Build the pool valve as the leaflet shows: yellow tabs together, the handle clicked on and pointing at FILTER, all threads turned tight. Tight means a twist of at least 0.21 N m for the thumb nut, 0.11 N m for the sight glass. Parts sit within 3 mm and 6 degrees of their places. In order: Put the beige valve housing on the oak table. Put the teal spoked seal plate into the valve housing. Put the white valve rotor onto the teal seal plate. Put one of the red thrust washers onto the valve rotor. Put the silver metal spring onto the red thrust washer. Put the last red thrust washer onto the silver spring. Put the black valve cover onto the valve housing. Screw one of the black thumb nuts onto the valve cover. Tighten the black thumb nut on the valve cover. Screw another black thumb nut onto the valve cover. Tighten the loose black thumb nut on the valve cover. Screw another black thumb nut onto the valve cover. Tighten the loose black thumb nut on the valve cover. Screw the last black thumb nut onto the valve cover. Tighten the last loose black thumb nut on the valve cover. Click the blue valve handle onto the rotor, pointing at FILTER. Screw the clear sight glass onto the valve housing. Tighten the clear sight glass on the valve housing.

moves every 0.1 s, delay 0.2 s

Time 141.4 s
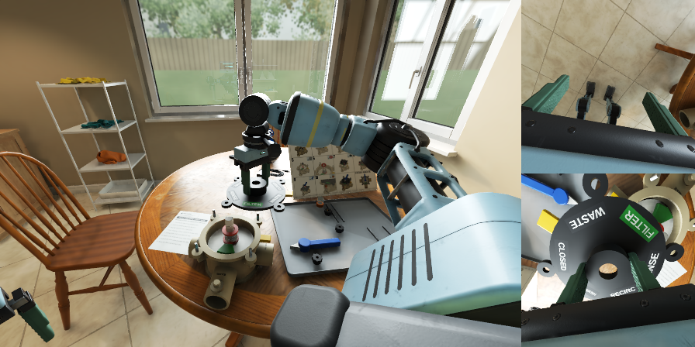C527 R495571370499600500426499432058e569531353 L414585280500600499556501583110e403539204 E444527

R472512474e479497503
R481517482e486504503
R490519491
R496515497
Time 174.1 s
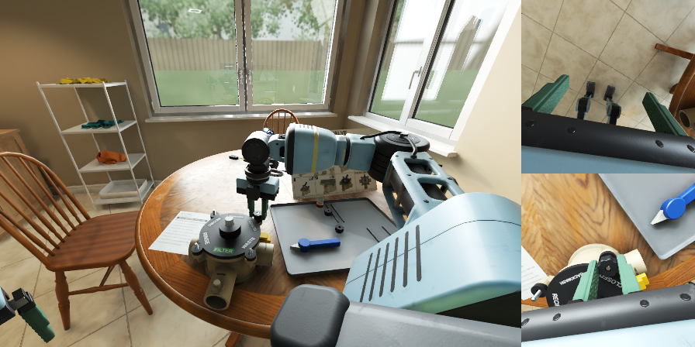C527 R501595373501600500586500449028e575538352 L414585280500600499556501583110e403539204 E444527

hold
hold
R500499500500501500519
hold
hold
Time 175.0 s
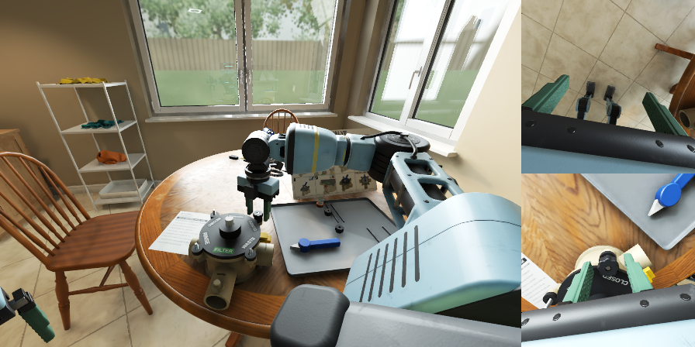C527 R502593373501600500585500447046e576538352 L414585280500600499556501583110e403539204 E444527

R531484506500488500500
R545497510500479500500
R549509511500471499500
R546516510500466499500
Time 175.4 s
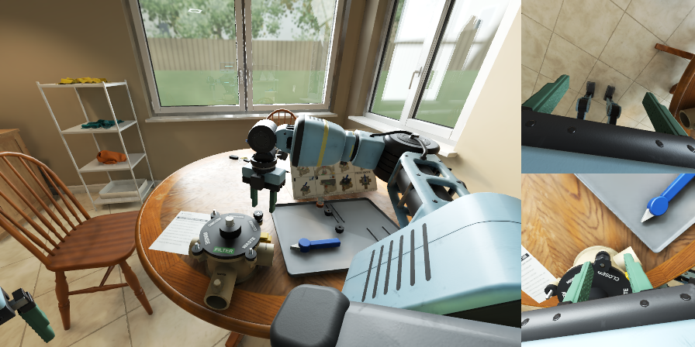C527 R510587374500600500591500458046e585541349 L414585280500600499556500583110e403539205 E444527

R541517509500463499500
R538517508500462500500
R536517507500462500500
R536517507500462499500e520514484
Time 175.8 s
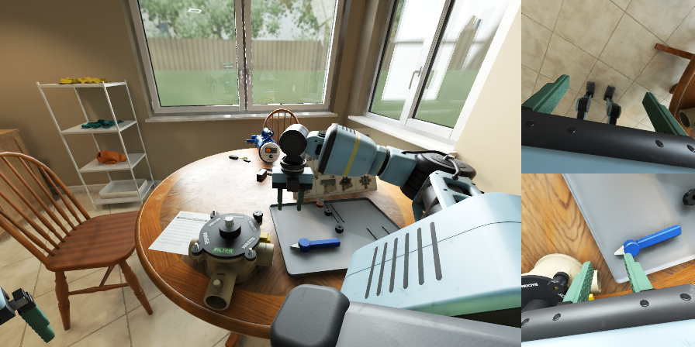C527 R531594379500600500599500515046e598550341 L414585280500600499556500583110e403539204 E444527

R536517508500463499500e520510483
R538518508500463499500e519512482
R541519509501462500500e519514480
R543518509500465500500
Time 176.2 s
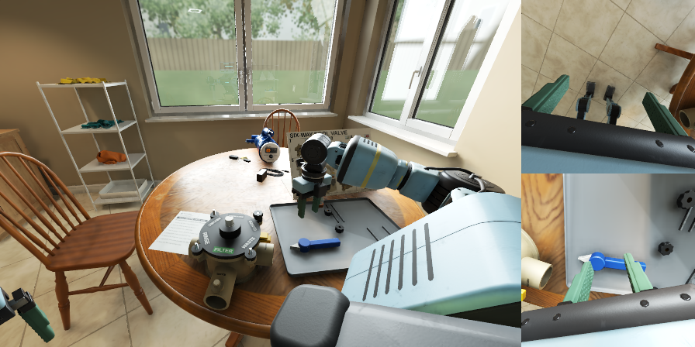C527 R545600381500600500580500560046e607556334 L414585280500600499557501583110e403539204 E444527

R547518510500470499500
R544515510500478499500
R535509507500488500500
R523504504501495500500
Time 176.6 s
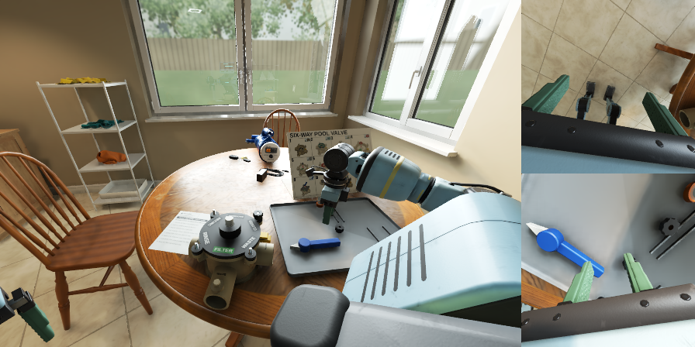C527 R564608385501600500543500590046e613561325 L414585280500600499556501583110e403539204 E444527

R510501502
hold
hold
hold
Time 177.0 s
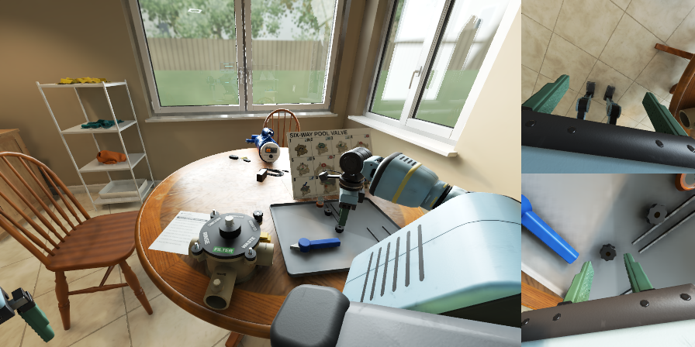C527 R573610387500600501536499593046e615562323 L414585280500600499556501583110e403539204 E444527

hold
R500513500499500500500
R499525499
R499528500
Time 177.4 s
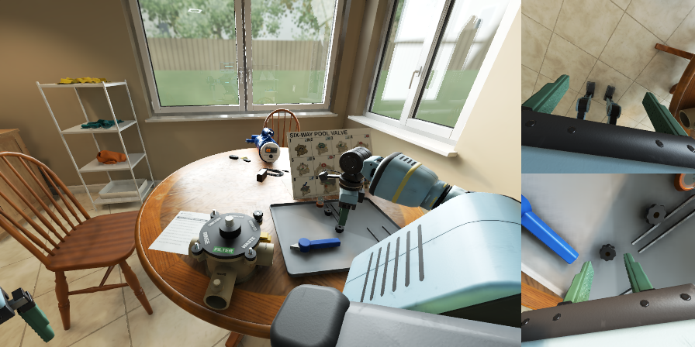C527 R573613387501600500536500593046e615562323 L414585280500600499556501583110e403539205 E444527

R500524500
R500514500
hold
R500500500
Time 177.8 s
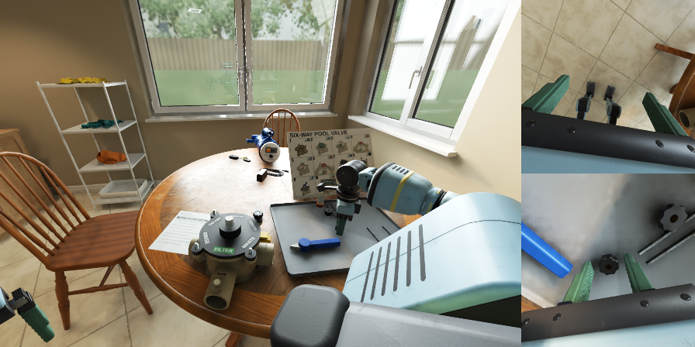C527 R572621387500600500536500593046e615563323 L414585280500600499557501583110e403539204 E444527

hold
R500500500500501500460
R500500500500501500460
R500500500500500500460
hold
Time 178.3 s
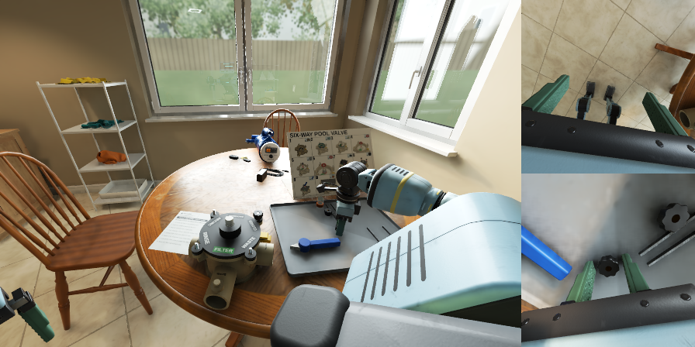C527 R572621387500600500537500593028e615563323 L414585280500600499556501583110e403539204 E444527

R500498500
R498487499e501495500
R492474496500499500500
R478468491500494500500
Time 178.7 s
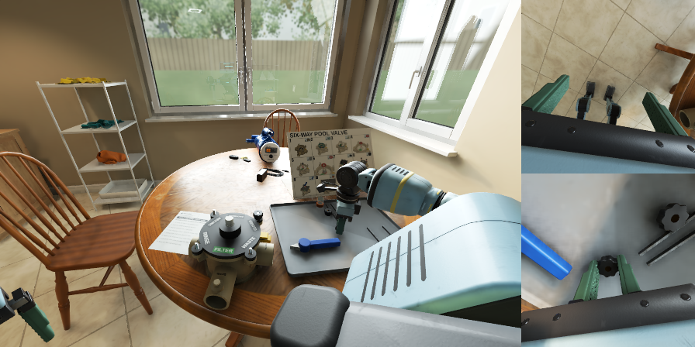C527 R572619386500600500537500593027e615563323 L414585280500600499556501583110e403539204 E444527

R464468486500487500500
R455470483500480500500
R453473481499474500500
R453475481499467500500
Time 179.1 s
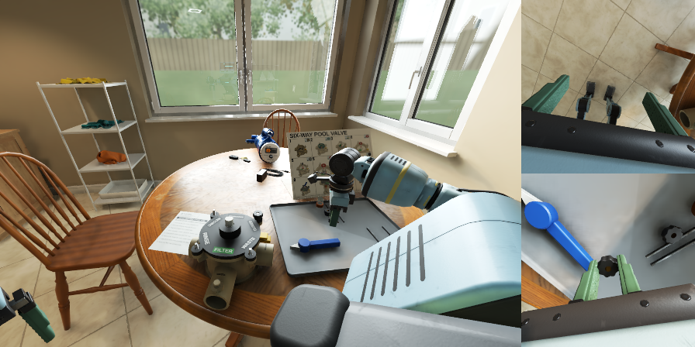C527 R558606381500600500520499598027e612560327 L414585280500600499556501583110e403539204 E444527

R454477482500463500500
R456479482500461500500
R459481483500461500500
R461483484500461501500
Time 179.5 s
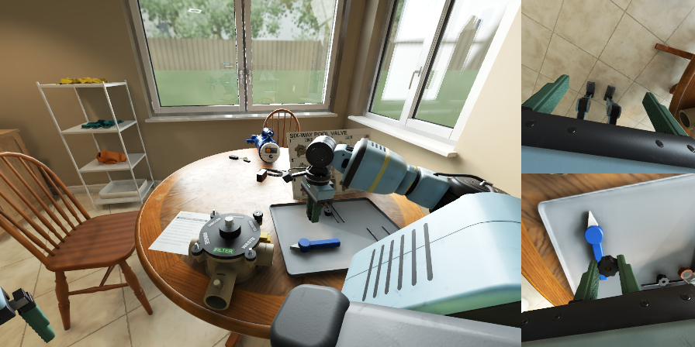C527 R538596373501600500467500594027e604555336 L414585280500600499556501583110e403539204 E444527

R462484485499461501500
R463484485500461500500
R463485485500461500500
R463486485500461500500
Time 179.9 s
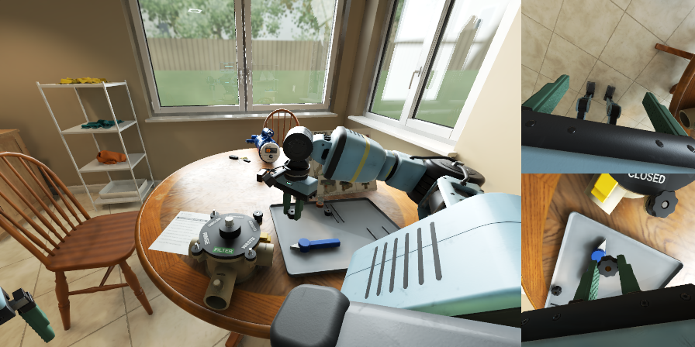C527 R520588366501600500416500554027e594547344 L414585280500600499556501583110e403539204 E444527

R462486485500461500500
R461486484500461501500e467482513
R459486484500461501500e463484512
R456487483500461500500
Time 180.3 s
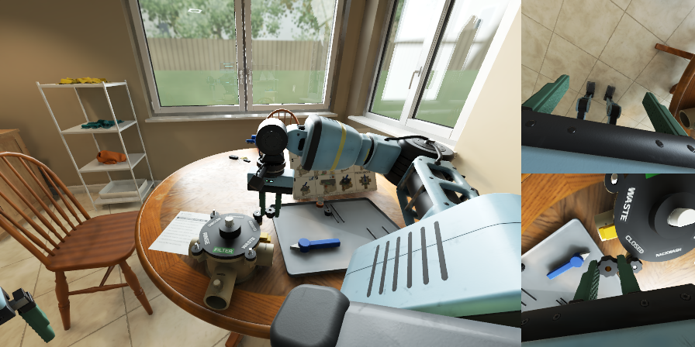C527 R505582360500600500400500505027e581538350 L414585280500600499556501583110e403539204 E444527

R454487481500461500500
R451489480500463500500
R449491479500468501500
R448496479500474501500
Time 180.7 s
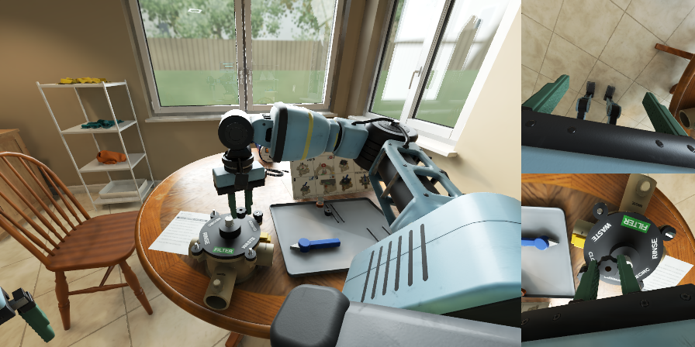C527 R485577353501600500413501450027e562529354 L414585280500600499556501583110e403539204 E444527

R451502480500480501500e451493498
R464511485500488500500
R479517492500495500500
R492512497
